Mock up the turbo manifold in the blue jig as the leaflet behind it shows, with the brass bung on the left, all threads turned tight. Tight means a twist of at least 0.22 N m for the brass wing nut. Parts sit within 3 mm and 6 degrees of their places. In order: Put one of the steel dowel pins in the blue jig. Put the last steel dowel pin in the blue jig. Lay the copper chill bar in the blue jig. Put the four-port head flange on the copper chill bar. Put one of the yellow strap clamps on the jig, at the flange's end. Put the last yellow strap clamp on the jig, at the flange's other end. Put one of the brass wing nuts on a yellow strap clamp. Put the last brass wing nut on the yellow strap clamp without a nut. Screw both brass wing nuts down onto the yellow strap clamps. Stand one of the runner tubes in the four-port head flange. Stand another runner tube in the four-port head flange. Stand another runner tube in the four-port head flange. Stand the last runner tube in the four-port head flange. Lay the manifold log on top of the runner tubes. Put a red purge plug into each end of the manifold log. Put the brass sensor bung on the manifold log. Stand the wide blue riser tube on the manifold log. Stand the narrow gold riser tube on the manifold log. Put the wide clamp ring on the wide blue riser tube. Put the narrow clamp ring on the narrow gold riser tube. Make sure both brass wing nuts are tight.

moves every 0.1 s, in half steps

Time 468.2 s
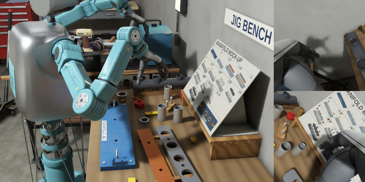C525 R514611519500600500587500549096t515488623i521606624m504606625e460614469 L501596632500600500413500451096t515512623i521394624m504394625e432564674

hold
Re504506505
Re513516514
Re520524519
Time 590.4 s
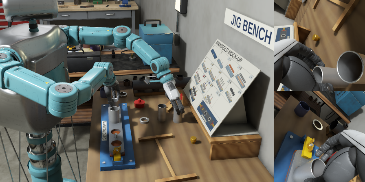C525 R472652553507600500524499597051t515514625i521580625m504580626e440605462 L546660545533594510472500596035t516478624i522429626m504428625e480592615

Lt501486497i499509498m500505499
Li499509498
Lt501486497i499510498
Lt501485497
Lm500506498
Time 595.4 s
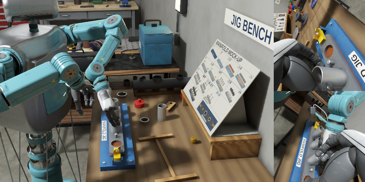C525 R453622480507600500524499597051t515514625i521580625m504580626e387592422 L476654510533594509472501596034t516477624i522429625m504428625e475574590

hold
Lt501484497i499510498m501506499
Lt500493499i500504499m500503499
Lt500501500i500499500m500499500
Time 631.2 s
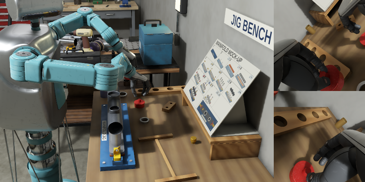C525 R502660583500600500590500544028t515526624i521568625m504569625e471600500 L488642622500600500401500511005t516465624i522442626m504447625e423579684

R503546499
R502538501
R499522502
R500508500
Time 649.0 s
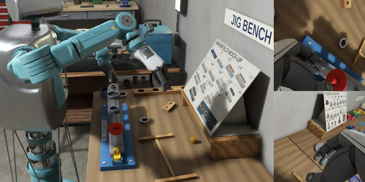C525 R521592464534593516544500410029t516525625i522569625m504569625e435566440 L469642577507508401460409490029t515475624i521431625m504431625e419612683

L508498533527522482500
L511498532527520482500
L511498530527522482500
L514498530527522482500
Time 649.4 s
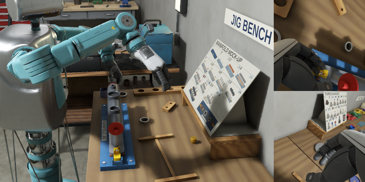C525 R522592464534593516544500410029t516525625i522569625m504569625e435566440 L471642584494528404446418480029t515475624i521431625m504431625e419606685

L517498529527522482500
L515498528525522481500
L515500528525522481500
L515500528527522482500
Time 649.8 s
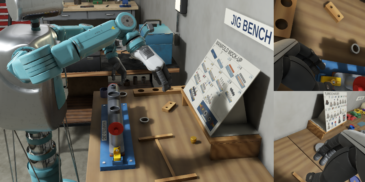C525 R522592464534593516544500410029t516525625i522569625m504569625e435566440 L474643590484547413432431475029t515475624i521431625m504431625e421602685

L517500529527520482500
L516498526527520482500
L516498526525522481500
L516500526525522481500e508480497
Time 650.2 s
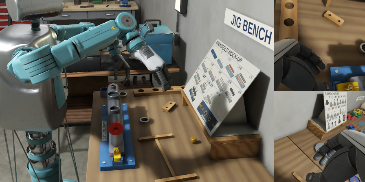C525 R522592464534593516544500410029t516525625i522569625m504569625e435566440 L477643597479565427420445475029t515475624i521431625m504431625e423599684

L513500527527522482500
L513498527527522482500
L514500525527522482500
L514500525525520481500
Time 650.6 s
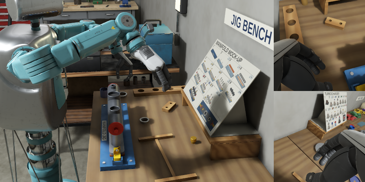C525 R522592464534593516544500410029t516525625i522569625m504569625e435566440 L480644603478580445410461480029t515475624i521431625m504431625e424596684

L513500527525520481500
L513500527527522482500
L513502527527522482500
L514502525527522482500
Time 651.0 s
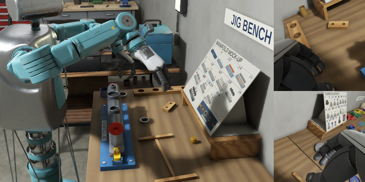C525 R522592464534593516544500410029t516525625i522569625m504569625e435566440 L483645609482592465403477488029t515475624i521431625m504431625e425594684

L512504524527520482500
L511506523525522481500
L511510523525522481500
L510510525527522482500
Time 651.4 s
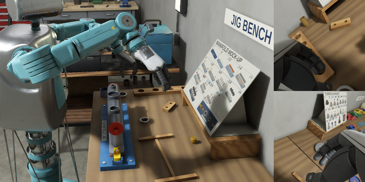C525 R522592464534593516544500410029t516525625i522569625m504569625e435566440 L486646615491598485400491501029t515475624i521431625m504431625e424594684

L510512525527522482500
L509514522524520483500
L507510513514512489500
L503504504
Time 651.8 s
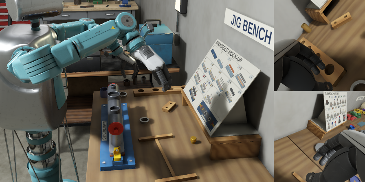C525 R522592464534593516544500410029t516525625i522569625m504569625e435566440 L488649620500600500401500512029t515475624i521431625m504431625e423594684

hold
hold
B500500497
B502501489
B504502477
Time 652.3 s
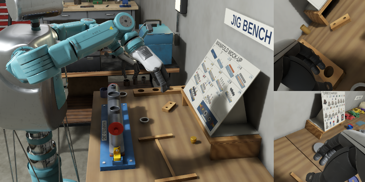C525 R520592461534593516542500409029t516525625i522569625m504569625e433566439 L490648617500600500401500514029t515475624i521431625m504431625e425594684

B506502465
B508503454
B509504445
B510504438
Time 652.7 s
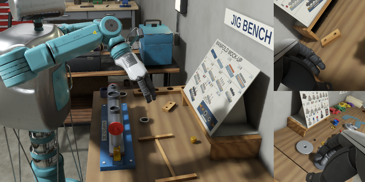C525 R507592442536593510528500404029t516525625i522569625m504569625e420566434 L501649601499600500404500529029t515475624i521431625m504431625e445594677

B512504432
B513504427
B513505425
B512505425
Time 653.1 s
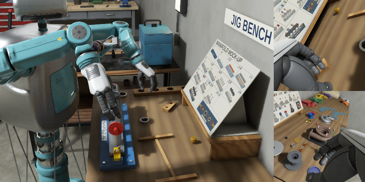C525 R483592417538593502506500400029t516525625i522569625m504569625e396566429 L513649574499600500413499550029t515475624i521431625m504431625e475594661

B512504427
B512504430
B511504436
B510504444
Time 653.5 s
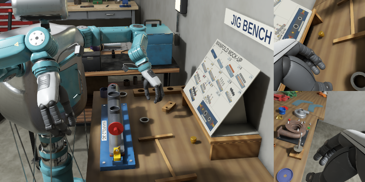C525 R456592400537593494485500401029t516525625i522569625m504569625e373566429 L518649546499600500425499567029t515475624i521431625m504431625e500594639

B508503453
B506502462
B504502473
B502501486
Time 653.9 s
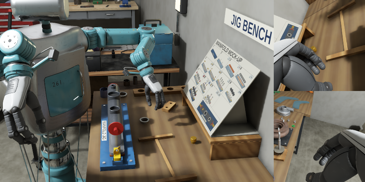C525 R441592393537593490474500403029t516525625i522569625m504569625e360566432 L518649533499600500433499574029t515475624i521431625m504431625e511594625

hold
hold
hold
hold
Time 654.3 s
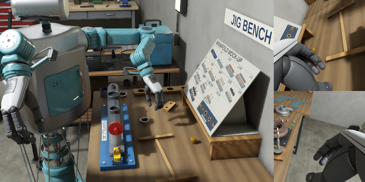C525 R441592393537593490474500403029t516525625i522569625m504569625e359566432 L518649533499600500433500574029t515475624i521431625m504431625e512594624

L519476485501510498500t500503500i500498500m500497500
L539452468503518495500t500505500i500495500m500495500
L557448455504524493500t500504500
L566460446504526493500
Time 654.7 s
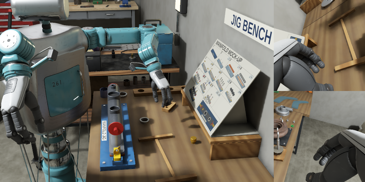C525 R441592393536593490474500403029t516525625i522569625m504569625e359566432 L527640526503600502443500582037t515479624i522427625m504427625e513591620

L573476441501526494500
L576490438502526492500
L578502439502526492500e508498432
L576510438502528492500e504502426
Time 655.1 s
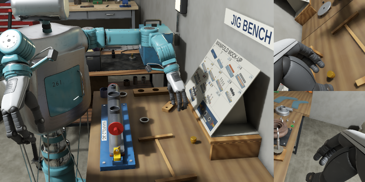C525 R441592393536593490474500403029t516525625i522569625m504569625e360566432 L543639513508600503460501592038t515479624i522426625m504427625e515590607

L573526441502528492500e500514426
L567546449503526490500
L552568459503526490500
L537582472502526492500
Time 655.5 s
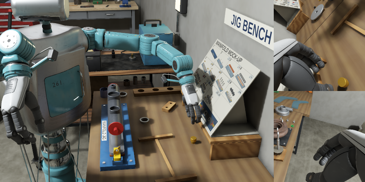C525 R441592393536593490474500403029t516525625i522569625m504569625e360566432 L556649502514599502479501598038t515479624i522426625m504427625e514595591

L519584485502522492500
L507572495501516494500
L501542498502510496500
L500516500
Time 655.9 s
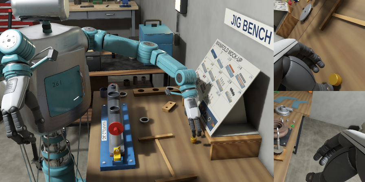C525 R441592393536593490474500403029t516525625i522569625m504569625e360566432 L558661501517599502489500599038t515479624i522426625m504427625e512604585

L500500500
hold
hold
hold
L500520500
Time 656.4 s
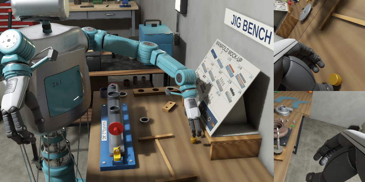C525 R441592393536593490474500403029t516525625i522569625m504569625e360566432 L558661501517598502489500599038t515479624i522426625m504427625e512604585

L499540502t500497500i500503500m500502500
L497546501t500496500i500502500m500501500
L499536502t501489498i499506499m500503499
L499522502t500499500i500501500m500500501
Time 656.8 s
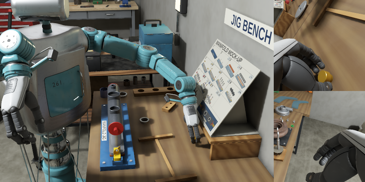C525 R441592393536593490474500403029t516525625i522569625m504569625e360566432 L557670501517598502490500599028t515473624i521431625m504429625e511608583

L500508500t501493499i500505499m500503500
Lt500504501i500499501m500501501
Lt500501501i500501501m500503500
Lt499498501i500503501m500505500
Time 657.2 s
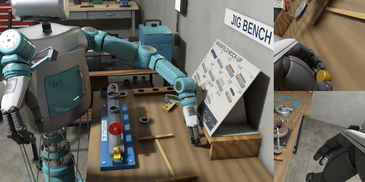C525 R441592393536593490474500403029t516525625i522569625m504569625e360566432 L557670501517598502489500599028t515474624i521431626m504431625e511609583

Lt500496500i500506500m500506500
Lt500494500i500507500m500505500
Lt500495500i500507500m500505500
Lt500499499i500503499m500501499
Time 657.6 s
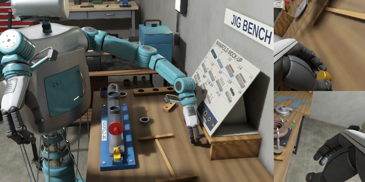C525 R441592393536593490474500403029t516525625i522569625m504569625e360566432 L557670501517598502490500599019t515471625i521437627m504436626e511609583

Lt501491497i499507497m500503498
Lt502483495i499511496m500505498
Lt502477492i499514495m500506498
hold
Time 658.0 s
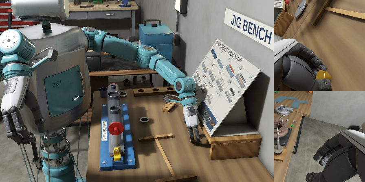C525 R441592393536593490474500403029t516525625i522569625m504569625e360566432 L557670501517598502489500599016t515469624i521438625m504437625e511609583

Lt502479493i499514495m501507497
hold
hold
L496468503e507476513
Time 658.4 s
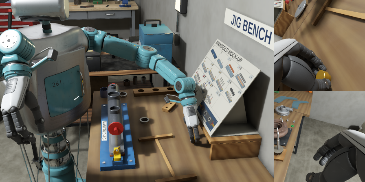C525 R441592393536593490474500403029t516525625i522569625m504569625e360566432 L557670501517599502490500599016t515469624i521438625m504437625e511609583

L487438509
L468428524
L444442539
L439454545
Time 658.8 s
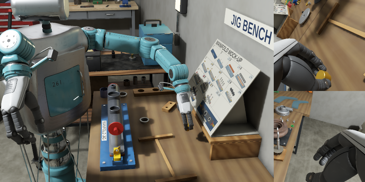C525 R441592393536593490474500403029t516525625i522569625m504569625e359566432 L549656507518598502489500599016t515469624i521438625m504437625e514601594

L443468541
L465482525
hold
hold
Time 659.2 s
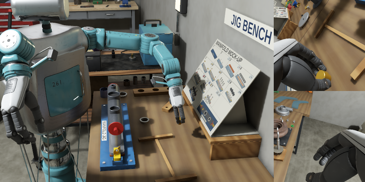C525 R441592393536593490474500403029t516525625i522569625m504569625e359566432 L543653511518598502489500599016t515469624i521438625m504437625e515598603

hold
hold
B497502500
B490508501
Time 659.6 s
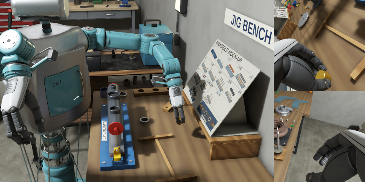C525 R441592394536593490474500403029t516525625i522569625m504569625e359566432 L543653512517598502489500599016t515469624i521438625m504437625e515598604

B479517502
B469526502
B461533503
B456537503
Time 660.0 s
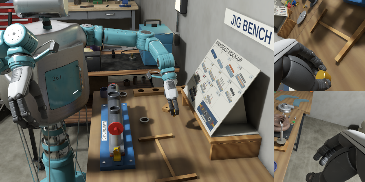C525 R437592413537593491475500403029t516525625i522569625m504569625e356566448 L538653532517598502489500599016t515469624i521438625m504437625e510598620

B454538504
B455536504
B459533503
B466528502
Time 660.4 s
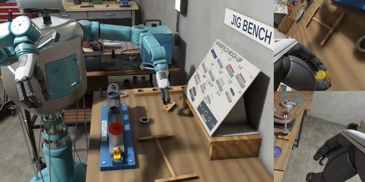C525 R432592438537593491476500403029t516525625i522569625m504569625e350566472 L532653558517598502488500599016t515469624i521438625m504437625e502598646

B475521502
B485513501
hold
hold
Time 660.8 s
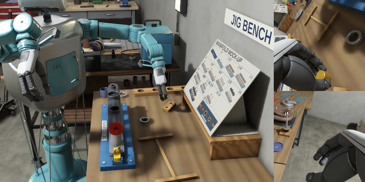C525 R430592445537593491476500403029t516525625i522569625m504569625e348566482 L530653565517598502487500599016t515469624i521438625m504437625e499598656

L468480488500492500500 B500500500
L435458483500484500500
L415442482500480500500
L411442477500478500500
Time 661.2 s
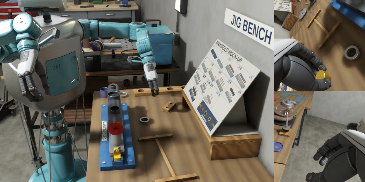C525 R430592445537593491476500403029t516525625i522569625m504569625e348566482 L516644562517598504476500597016t515469624i521438625m504437625e500595656

L408444473500478500500t501480493
L405442474500478500500
L404440476500476500500
L407442475502476501500e494458436
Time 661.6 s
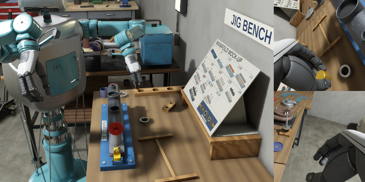C525 R430592445537593491476500403029t516525625i522569625m504569625e348566482 L496632557517598507460500592016t515469624i521438625m504436625e500589648

L407442475502478501500e489454429
L407444475502478501500e483456424
L407450475500478500500e476458420
L412464478500478500500
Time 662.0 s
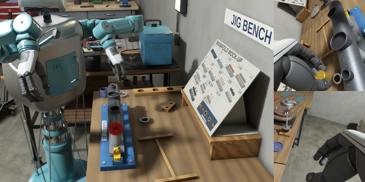C525 R430592445537593491476500403029t516525625i522569625m504569625e348566482 L477621552516598510446500584016t515469624i521438625m504436625e496579632

L442498486500484500500
L475530492500492500500
L496530498
L500512500
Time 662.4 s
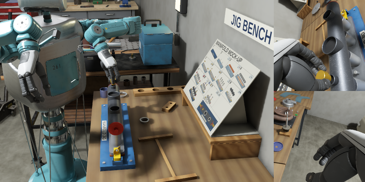C525 R430592445537593491476500403029t516525625i522569625m504569625e348566482 L472625550515598511441500581016t515469624i521438625m504436625e494580624

hold
hold
hold
L501500503495500504500
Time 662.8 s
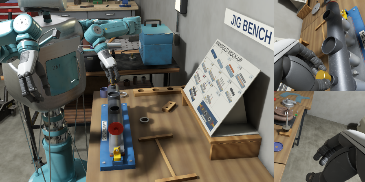C525 R430592445537593491476500403029t516525625i522569625m504569625e348566482 L471625550515598510442500581016t515469624i521438625m504436625e494580624

L502502505492500507500
L502504505495500506500
L499506502
L500508500
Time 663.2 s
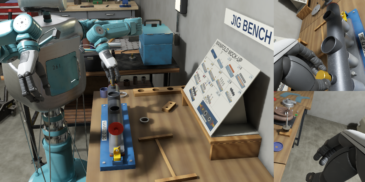C525 R430592445537593491476500403029t516525625i522569625m504569625e348566482 L471626551511599507442501581016t515469624i521438625m504436625e495582627

L500508500
L500508500
L500508500
L500514500
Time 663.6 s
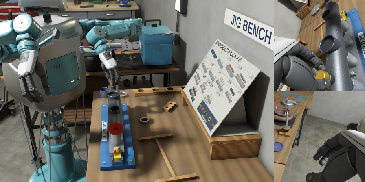C525 R430592445537593491476500403029t516525625i522569625m504569625e348566482 L471627551511599507442501581016t515469624i521438625m504436625e495582627

L500518500
L500516500
L500512500
hold
hold
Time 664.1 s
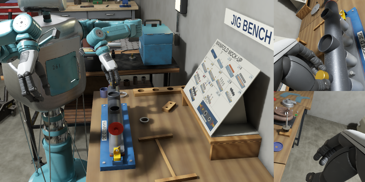C525 R430592445537593491476500403029t516525625i522569625m504569625e348566482 L471629551512599507441501581016t515469624i521438625m504437625e495584627

R509504518497492501500t499494500i500506501m500506501 L500504500
R518508540497482501500t499488500i500511501m500511501 L500502500t501484495i500510497m500506498
R526510560496474500500t500484500i500515500m500515500 L499500502t500495499i500503499m500502500
R531512572495468502500 Lt500501500i500499500m500499500
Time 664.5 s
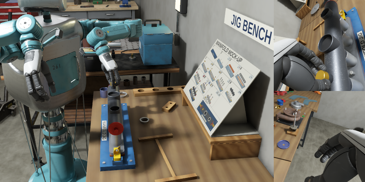C525 R433593452537592493487497401050t515515625i522579626m504579626e347567482 L471629551511599507441501581017t515469624i521438625m504436625e495584627

R534516583495466502500 L500502500t500501500i499499500m500499500
R537516586495464502500e506496501 Lt500502500i499499500m500498500
R536514588493462501500e508492502 Lt500502500i500498500m500498500
R536514588493462501500e511492501 Lt500506500i500494500m500495500
